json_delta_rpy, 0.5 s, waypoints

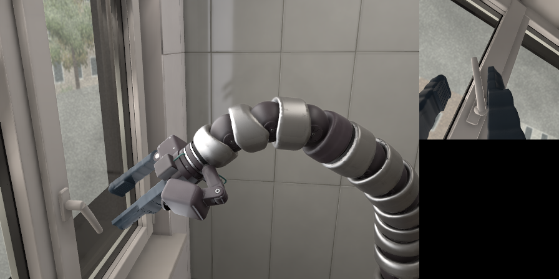R 545 -403 1293, 46 -60 -65, 38 80 -47, 62. Camera 847 110 1622, -70 -65 -28, -68 73 -1

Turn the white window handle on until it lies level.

{"arm": {"position": {"x": 15.5, "y": -26.3, "z": -18.4}, "rotation": {"roll": -4.9, "pitch": -5.4, "yaw": -1.4}, "grip": 0.43}}
